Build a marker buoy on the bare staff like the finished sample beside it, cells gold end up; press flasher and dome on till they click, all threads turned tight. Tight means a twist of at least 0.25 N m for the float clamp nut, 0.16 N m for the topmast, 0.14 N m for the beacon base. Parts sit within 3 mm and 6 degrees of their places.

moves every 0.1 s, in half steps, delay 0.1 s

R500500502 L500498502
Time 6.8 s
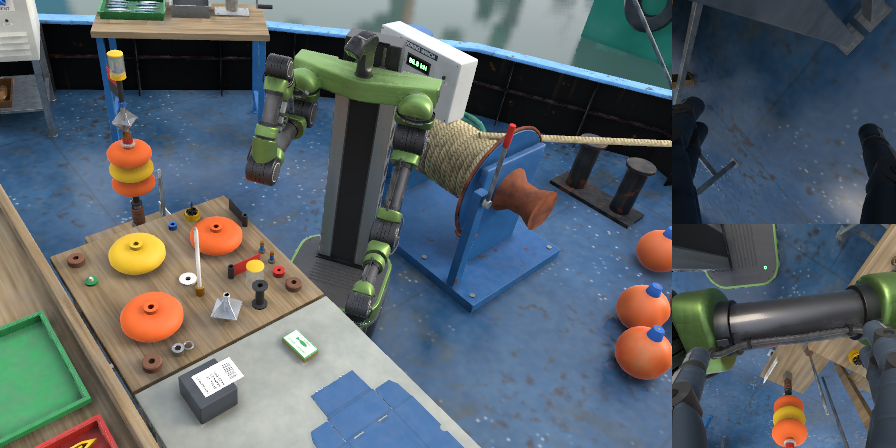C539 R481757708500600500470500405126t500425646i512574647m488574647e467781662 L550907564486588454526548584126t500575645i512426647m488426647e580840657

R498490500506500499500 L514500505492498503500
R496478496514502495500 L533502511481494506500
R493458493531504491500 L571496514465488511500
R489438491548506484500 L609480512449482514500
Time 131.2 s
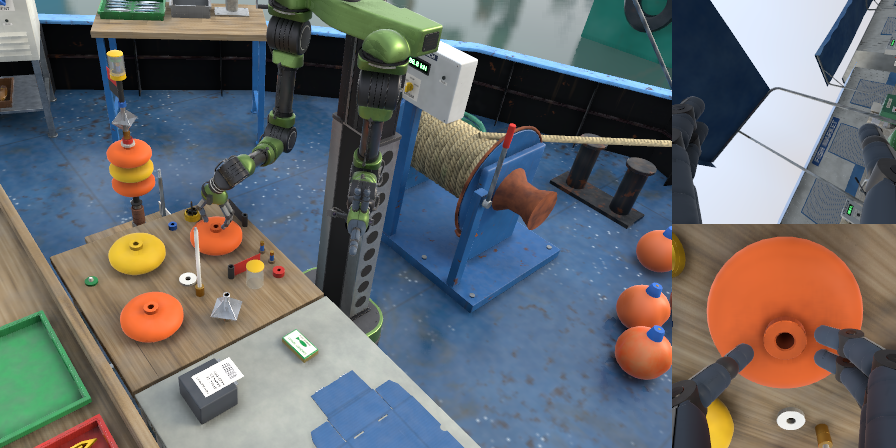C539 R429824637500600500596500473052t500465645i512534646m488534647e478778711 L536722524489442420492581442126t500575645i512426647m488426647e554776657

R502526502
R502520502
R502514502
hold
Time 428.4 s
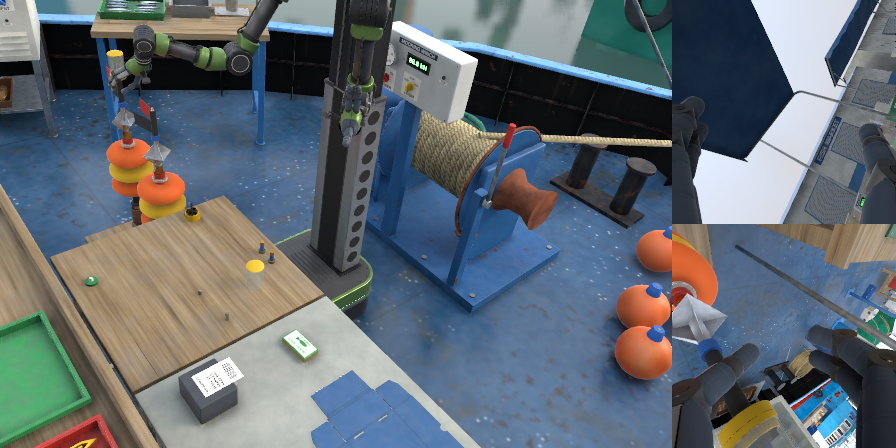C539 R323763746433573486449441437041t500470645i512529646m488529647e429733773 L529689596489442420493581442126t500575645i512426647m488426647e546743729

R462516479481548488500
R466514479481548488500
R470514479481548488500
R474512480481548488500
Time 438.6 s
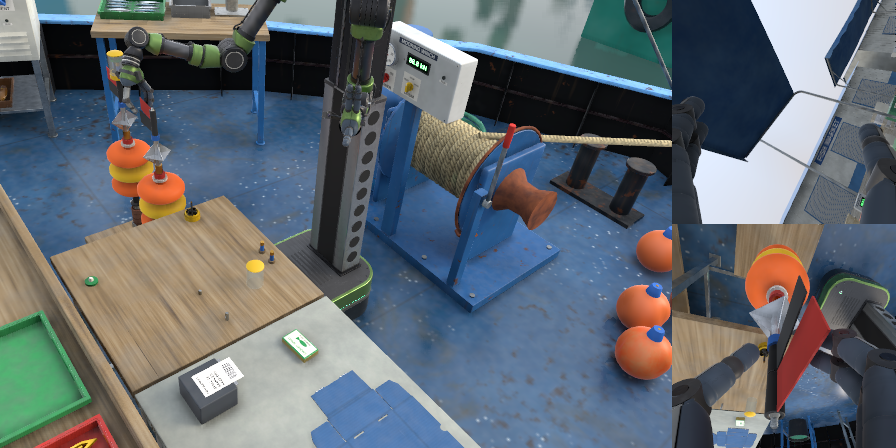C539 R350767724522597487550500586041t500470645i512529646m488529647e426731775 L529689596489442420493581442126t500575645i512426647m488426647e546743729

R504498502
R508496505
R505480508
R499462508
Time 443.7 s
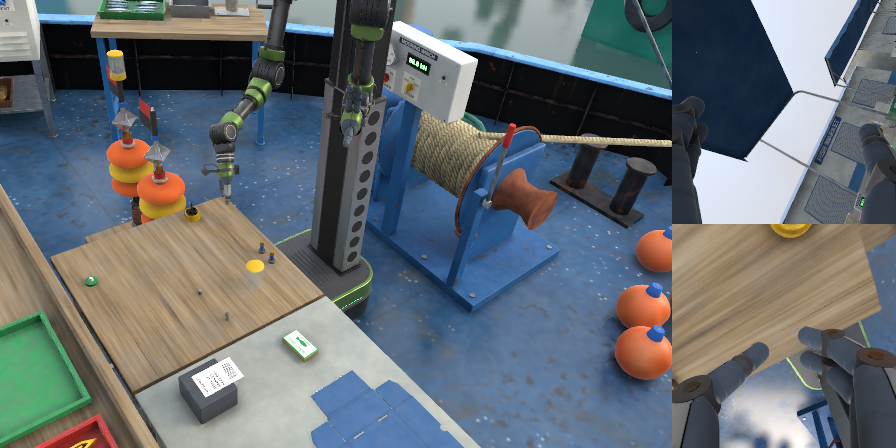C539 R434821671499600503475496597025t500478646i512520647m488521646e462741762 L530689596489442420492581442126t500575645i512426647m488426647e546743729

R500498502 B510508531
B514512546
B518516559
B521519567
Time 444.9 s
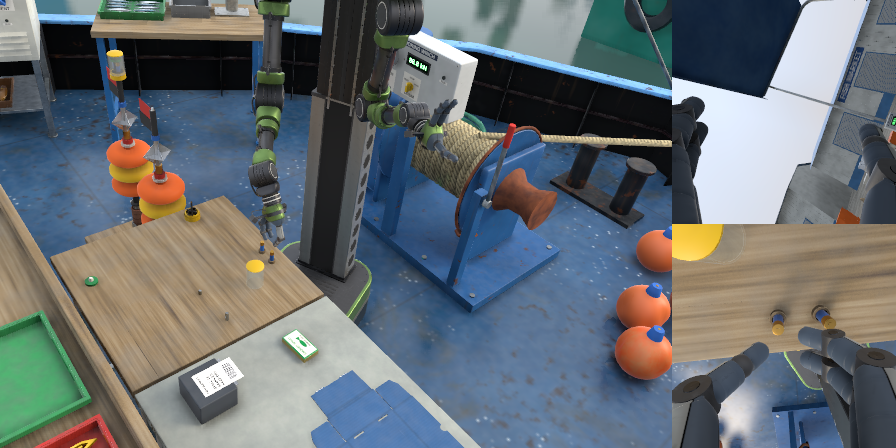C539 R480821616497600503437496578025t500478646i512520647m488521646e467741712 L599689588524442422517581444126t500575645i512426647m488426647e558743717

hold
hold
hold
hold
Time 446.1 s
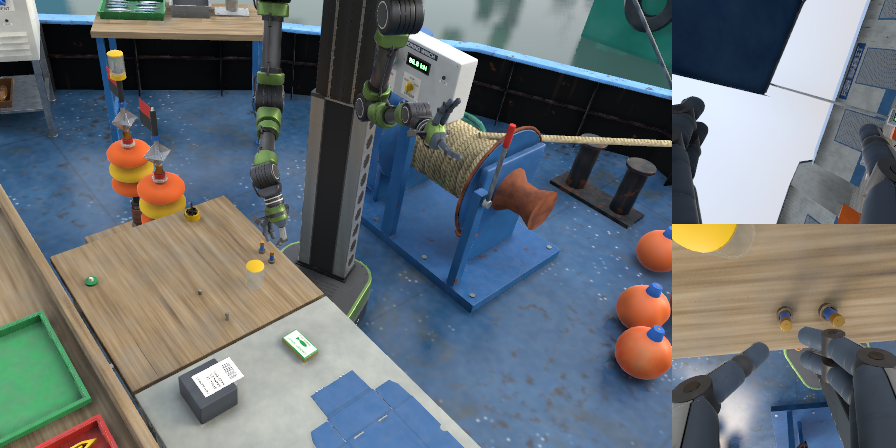C539 R481821616498600503436497577025t500478646i512520647m488521646e467741711 L600689589525442423518581444126t500575645i512426647m488426647e558743717

R500512502
R498526502
R498536500
R496544500
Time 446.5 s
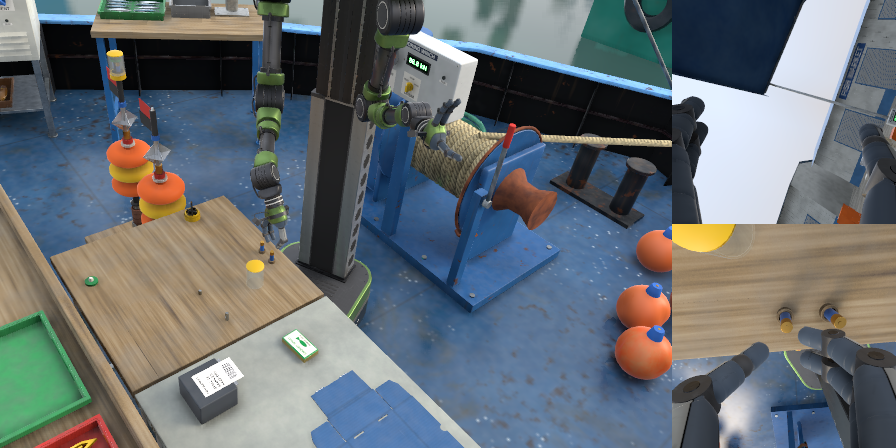C539 R481823616498600503436496577025t500478646i512520647m488521646e467740710 L600689589525442423518581444126t500575645i512426647m488426647e558743717

R496544500
R496544502
R498536502
R500530502
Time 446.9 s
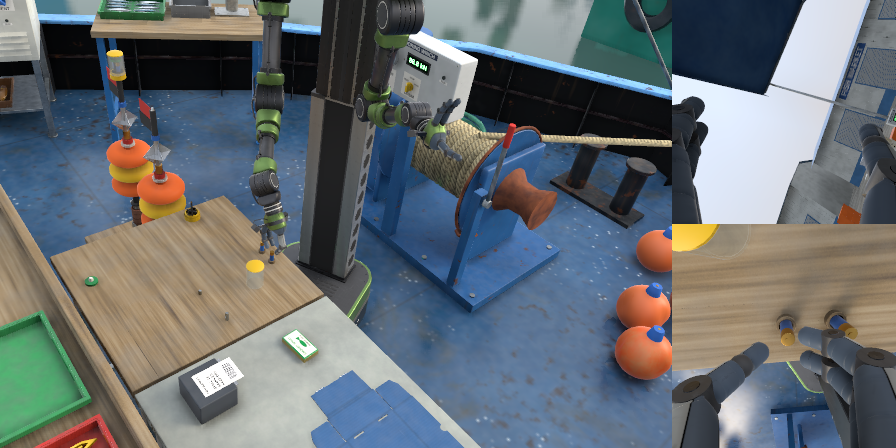C539 R480830615498600503436496577025t500478646i512520647m488521646e467739706 L600689589525442423518581444126t500575645i512426647m488426647e558743717

R500524504
R500520502
hold
R500506502
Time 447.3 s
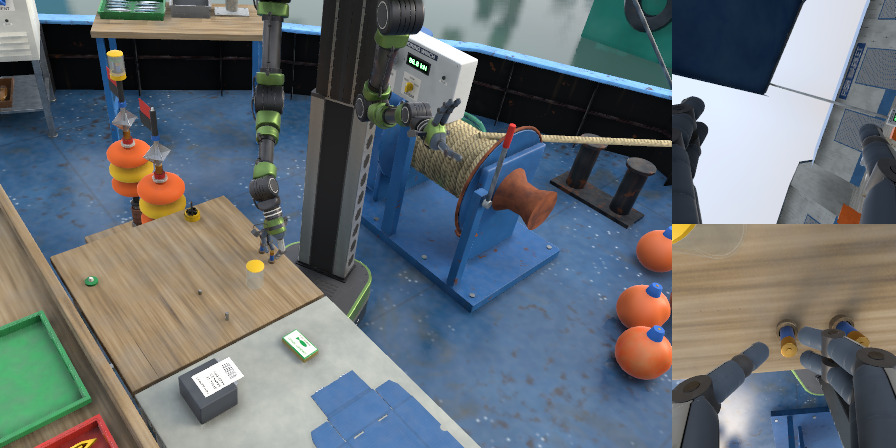C539 R480834615498600503436496577025t500478646i512520647m488521646e467738704 L600689589525442423518581444126t500575645i512426647m488426647e558743717

hold
Rt500505500i500496500m500496500
Rt500506500i500495500m500495500
Rt500506500i500495500
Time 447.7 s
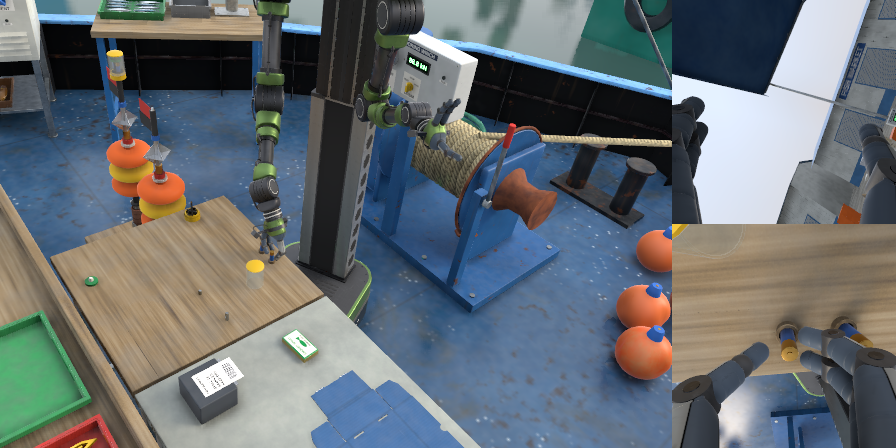C539 R480835615498600503436496577022t500480646i512519647m488519646e467738704 L600689589525442423518581444126t500575645i512426647m488426647e558743717

Rt500506500i500495500m500495500
Rt500506500i500495500m500495500
Rt500506500i500495500m500495500
Rt500506500i500495500m500495500
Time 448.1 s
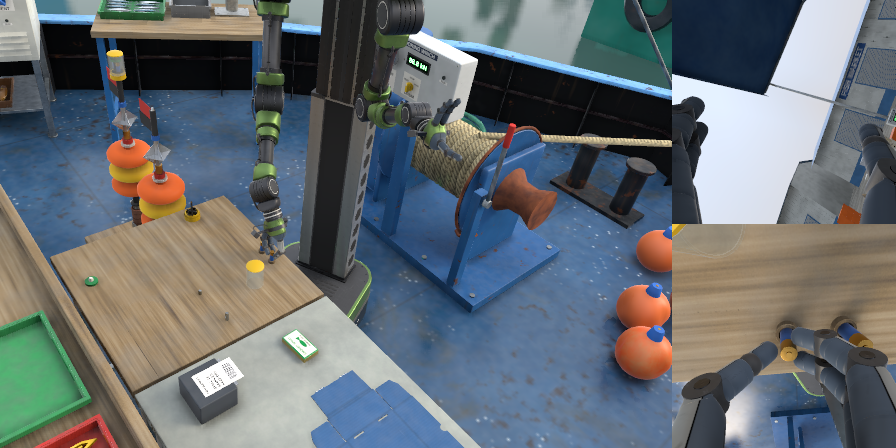C539 R480835615498600503436496577010t500487646i512514647m488514647e467738704 L600689589525442423518581444126t500575645i512426647m488426647e558743717

Rt500501500i500499500m500495500
Rm500495500
Rt500505498i500496498m500499499
Rt500509496i500494497m500498498
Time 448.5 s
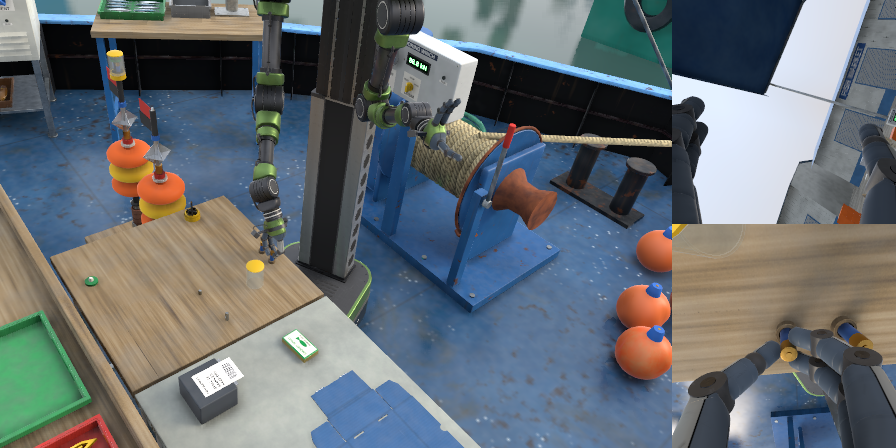C539 R480835615498600503436496577005t500489646i512512647m488510647e467738704 L600689589525442423518581444126t500575645i512426647m488426647e558743717

Rt500510496i500493498m500497498
Rm500495498
Rt500507497i500493498
Ri500492497
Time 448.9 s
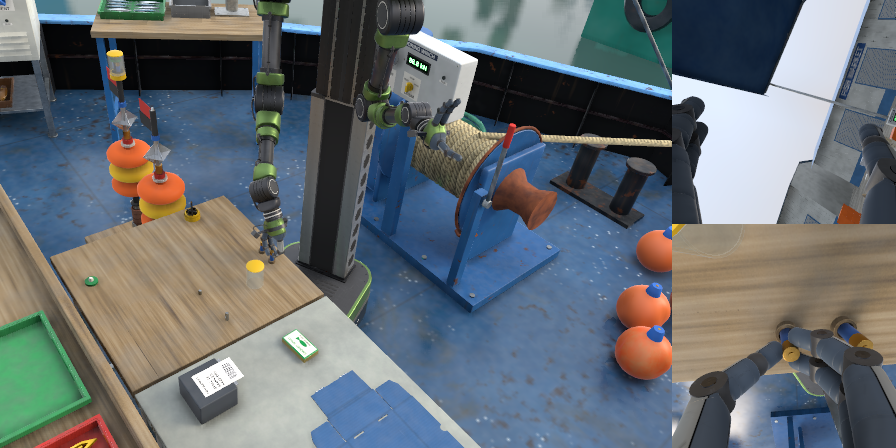C539 R480835615498600503436496577002t500492645i512512647m488510646e467738704 L600689589525442423518581444126t500575645i512426647m488426647e558743717

Rt500507497
Ri500491497
hold
Rm500495498
R500496502t500508497
R500488502
R500478502
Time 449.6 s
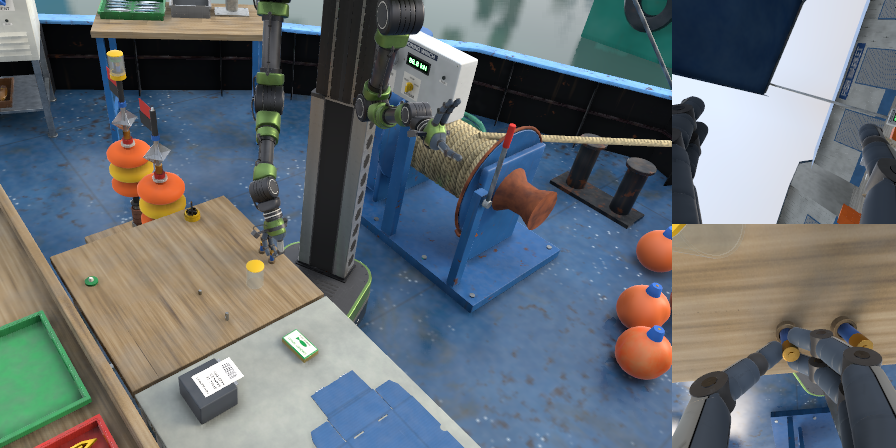C539 R480835615498600503436496577002t500492645i512512647m488510646e467738704 L600689589525442423518581444126t500575645i512426647m488426647e558743717

R498464502i500491496
R493452505m500495498
R475436512t500509496i500490496
R452424522500498500500
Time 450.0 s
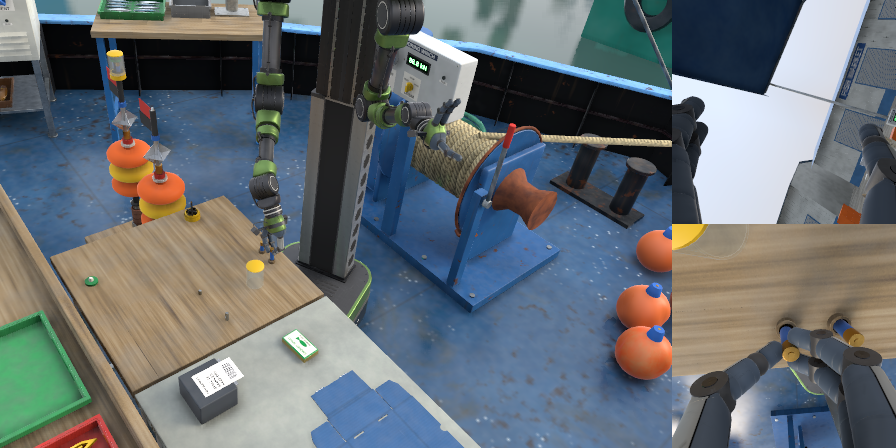C539 R480830615498600503436497577002t500492645i512512647m488509646e467740708 L600689589525442423518581444126t500575645i512426647m488426647e558743717

R425418536500494500500m500494498
R403424552500492500500
R385438574500490500500
R375454595
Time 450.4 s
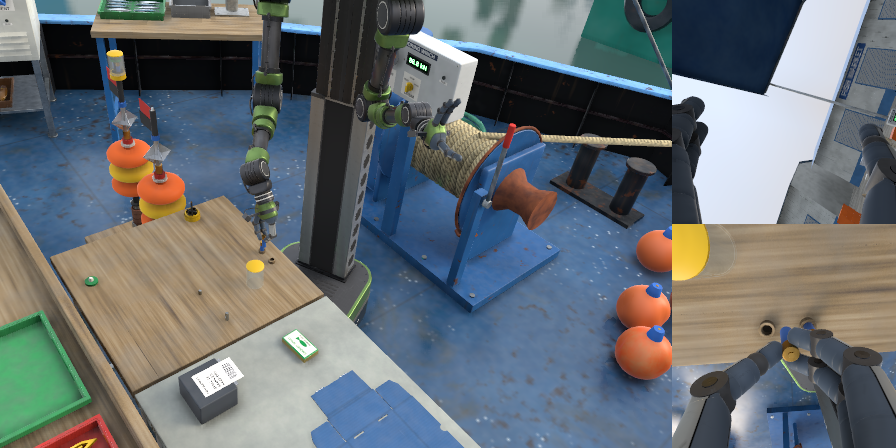C539 R469818620498600502434497575001t500492645i512512647m488509646e464743718 L600689589525442423518581444126t500575645i512426647m488426647e558743717

R372472613502494500500
R375486624
R376496630
R378500632500498502500
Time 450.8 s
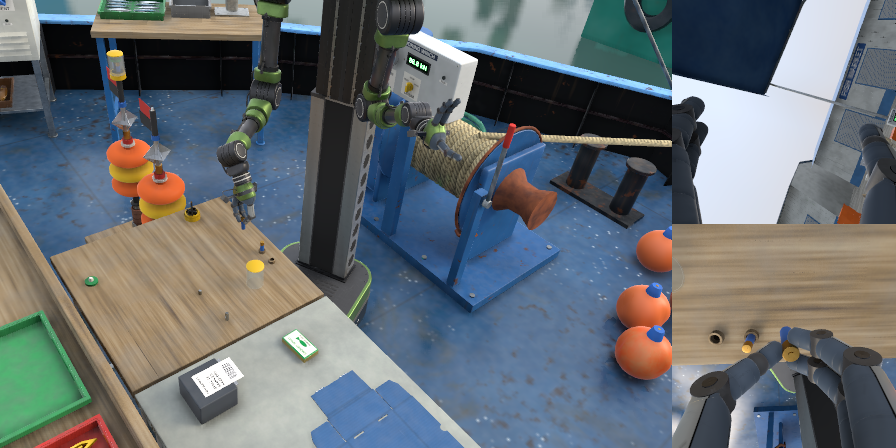C539 R449814636498600502432497573001t500492645i512512647m488509646e463745732 L600689589525441423518581444126t500575645i512426647m488426647e558743717

R378504634
R380508634
R380514630502498502500
R381520622
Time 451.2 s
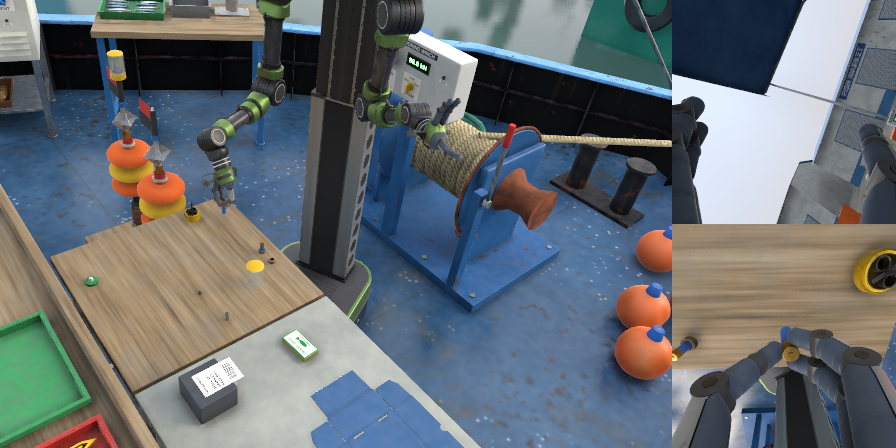C539 R430814656498600502431497573001t500492645i512512647m488509646e465746741 L600689589525441423518581444126t500575645i512426647m488426647e558743716

R387528602502498500500
R394536581502498500500
R409538558
R426538540502498502500
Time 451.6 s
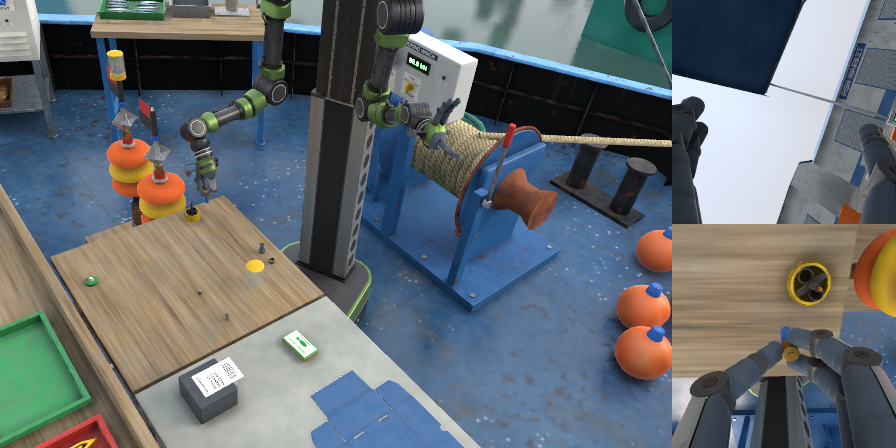C539 R413818671498600502430498572001t500492645i512512647m488509646e463746739 L600689589525442423518581444126t500575645i512426647m488426647e558743716

R452526522
R475514512
R490504505
hold
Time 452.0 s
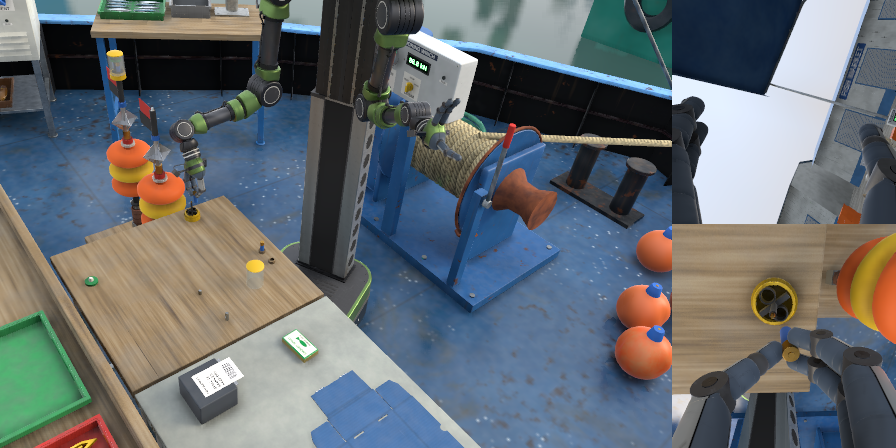C539 R405822675498600502430497571001t500492645i512512647m488509646e460745737 L600689589525442423518581444126t500575645i512426647m488426647e558743716

hold
hold
hold
hold
hold
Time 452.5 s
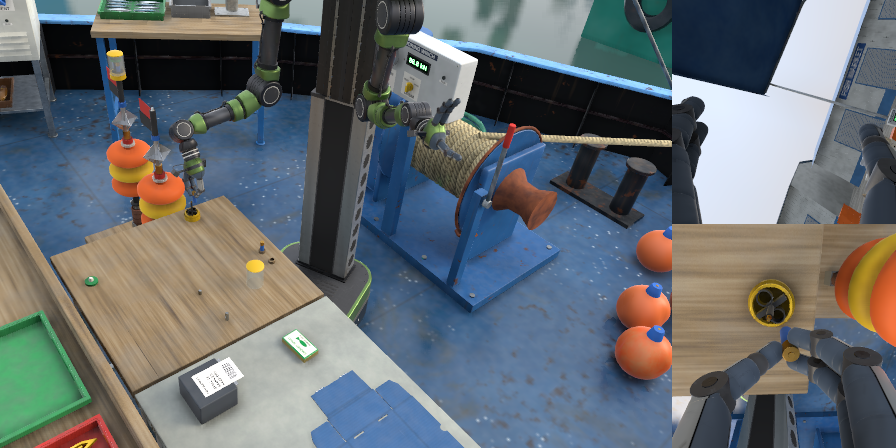C539 R405823675497600503430496571001t500492645i512512647m488509646e460745737 L600689589525442423518581444126t500575645i512426647m488426647e558743716

R502500500
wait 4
R500500498
R501502494500498500500
R501504490
R499504488502498502500
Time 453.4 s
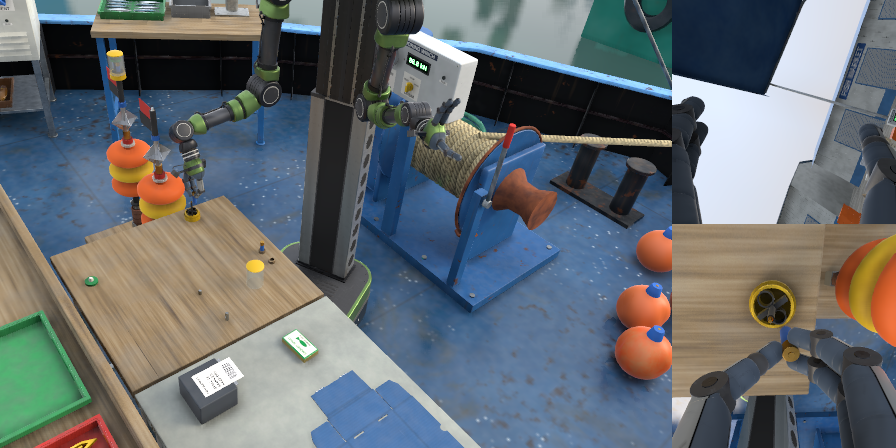C539 R405823674497600503430496571001t500492645i512512647m488509646e460745736 L600689589525442423518581444126t500575645i512426647m488426647e558743716

R499506488502498502500
R499506490502498502500
R499508490
R499510492500498502500
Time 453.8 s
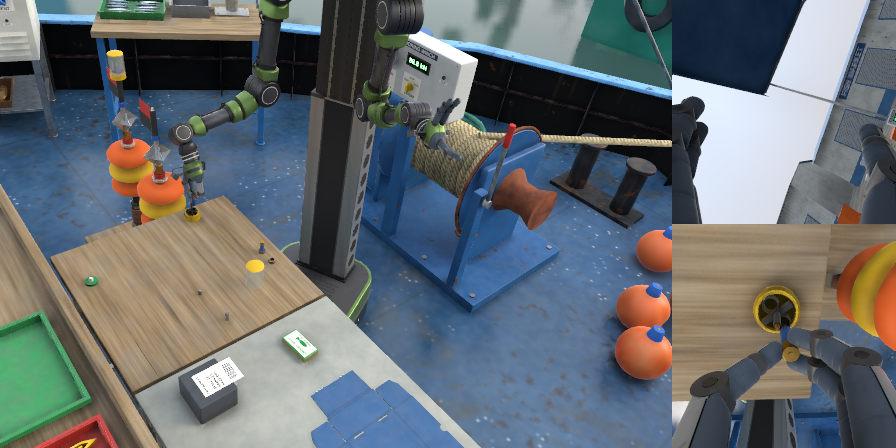C539 R405824672497600503429495570001t500492645i512512647m488509646e459745735 L600689589525442423518581444126t500575645i512426647m488426647e558743716

R499512494
R500512498
R500514500
R500512500
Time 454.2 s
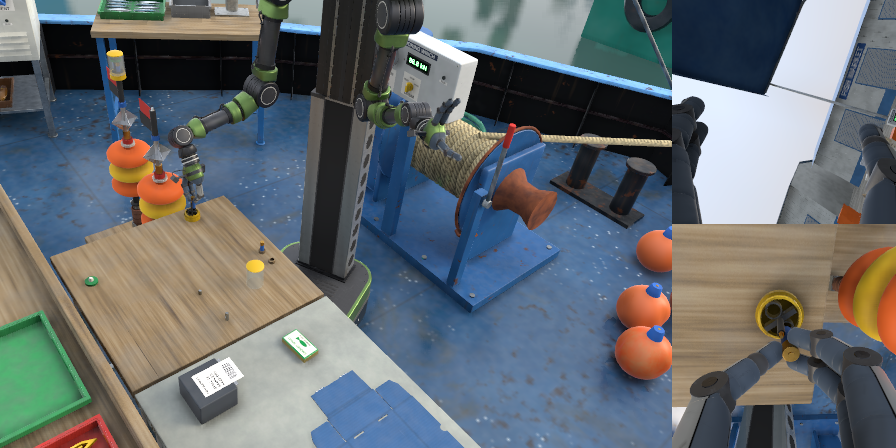C539 R404826671496600504428495570001t500492645i512512647m488509646e457745734 L600689589525442423518581444126t500575645i512426647m488426647e558743716

R500514500
R502514500
R502514502
R502514502
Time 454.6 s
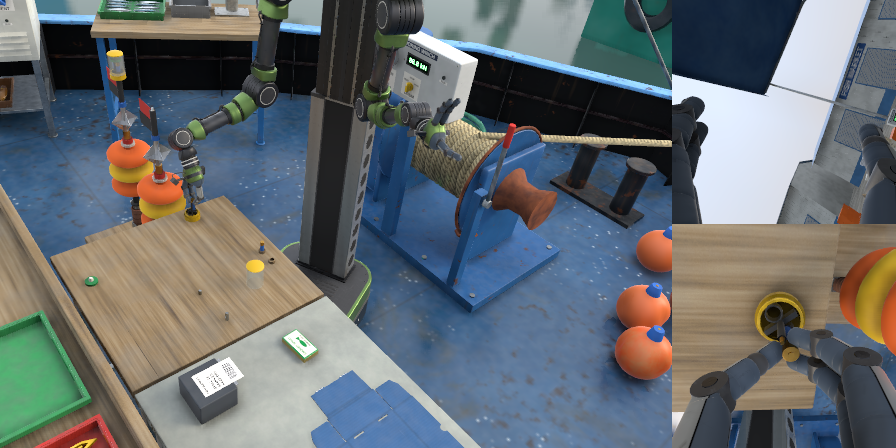C539 R404828671496600503428495570001t500492645i512512647m488509646e457745734 L600689589525442423518581444126t500575645i512426647m488426647e558743716

R502514502
R500512502
R500508500
hold
